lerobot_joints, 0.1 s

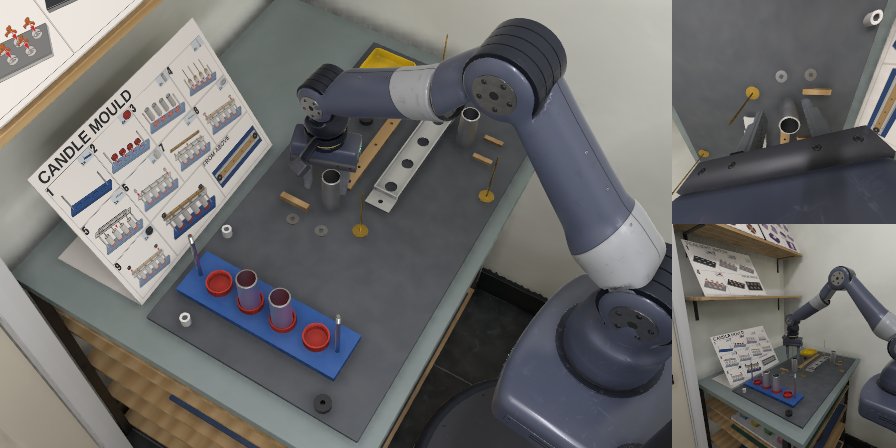R joints -3 51 71 0 58 67, 593 26 121, 0 0 -100, 90 43 0, 52. Torso joints 588. Base. Camera 102 642 1166, 34 -44 -83, -79 -62 1
{"j1.pos": -2.7, "j2.pos": 50.8, "j3.pos": 70.9, "j4.pos": 0.3, "j5.pos": 58.3, "j6.pos": 66.8, "grip.pos": 47, "t1.pos": 588.3, "forward.pos": 0.0, "left.pos": 0.0, "turn_left.pos": 0.0}

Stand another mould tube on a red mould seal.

{"j1.pos": 0.4, "j2.pos": 52.3, "j3.pos": 68.2, "j4.pos": 0.2, "j5.pos": 59.6, "j6.pos": 61.3, "grip.pos": 47, "t1.pos": 588.3, "forward.pos": 0.0, "left.pos": -0.1, "turn_left.pos": 0.0}
